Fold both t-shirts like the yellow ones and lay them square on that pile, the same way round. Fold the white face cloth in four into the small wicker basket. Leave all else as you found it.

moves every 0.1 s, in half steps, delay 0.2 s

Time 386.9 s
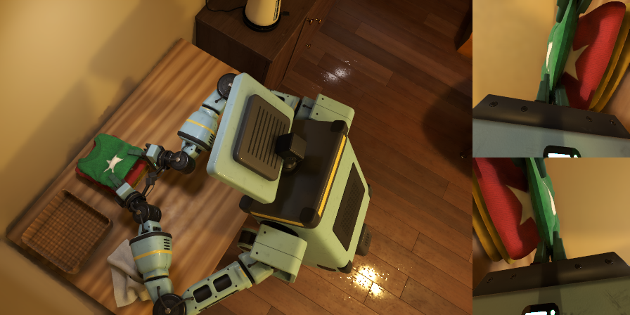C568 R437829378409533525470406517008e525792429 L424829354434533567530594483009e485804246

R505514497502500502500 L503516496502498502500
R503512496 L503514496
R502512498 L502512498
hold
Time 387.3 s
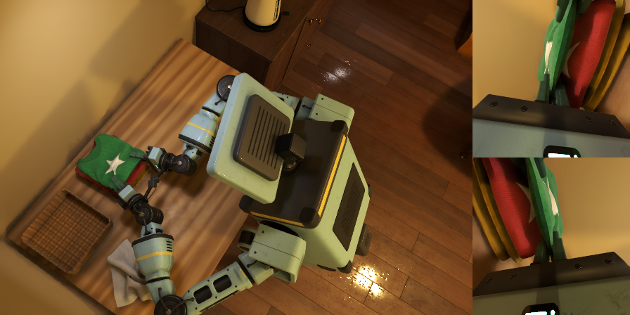C568 R438832377409532526472405517008e525793428 L425832354433532567529594484009e486807245

hold
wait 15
R502502498 L500500498
R503502496 L503500496502500502500
R503502494502500502500 L503502494
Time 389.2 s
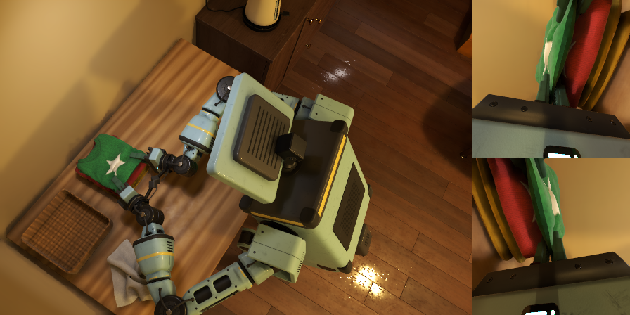C568 R438833377409532526472405516008e525794428 L425833354433532567528594484009e486808245

R503500494 L503502494
R505502495 L505500495
R505500495 L505500493502500502500
R505500495502500502500 L503502493
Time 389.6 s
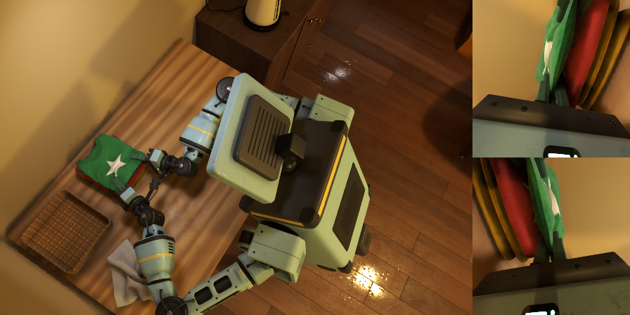C568 R439834376408531526473405516008e525794427 L425834353433531567528595484009e487809244

R503500496 L503502494
R500502498
hold
hold
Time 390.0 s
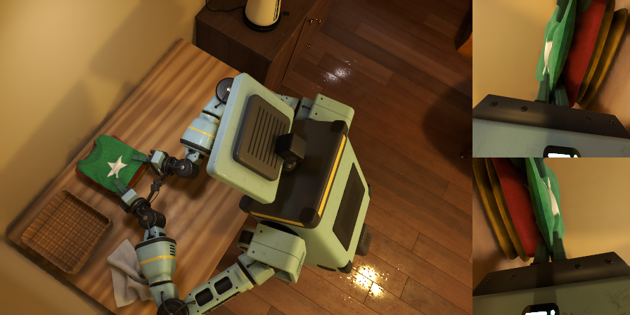C568 R440834375408530526474405516008e525795426 L426834352433530568527595485009e488809243

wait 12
R500500500500500500514 L500500500500500500514
hold
R500498500500500500508
R500496500 L498496500500500500492
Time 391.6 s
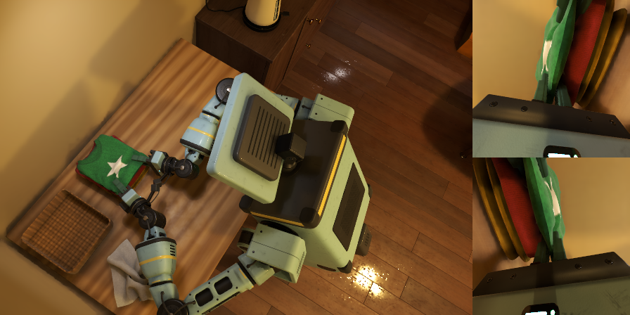C568 R440834375408530526473405516016e524795426 L426834352433530568527595484021e488809243

R498492500500500500505 L498492500
R498490502 L498490502500500500505
R498488502500500500506 L498490502500500500513
R498490502 L498488502
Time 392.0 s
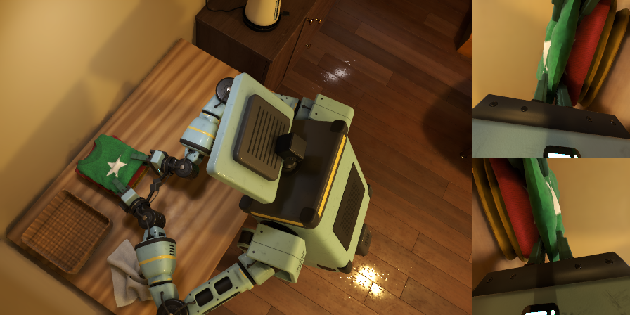C568 R440833375408530526473405516022e524794426 L426833352433530568527595485015e488809243

R498490502500500500506 L498488502500500500506
R498490502 L498490502
R498490502 L500492500
L500496500
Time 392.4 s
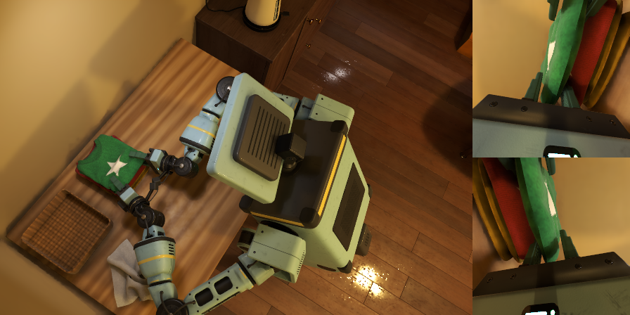C568 R439830375408530526473405516034e525793427 L426830352433530568527595485034e487807243

R500498500
hold
hold
B498500500
B489501500
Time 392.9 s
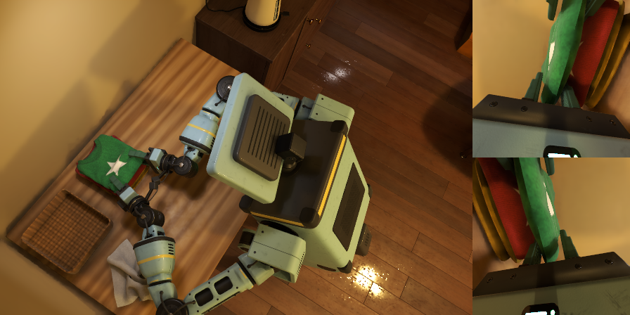C568 R439829375408530526473405516034e525793427 L425829352433530568527595485034e487807243

B475503500
B460506500
B450507500
B448508500
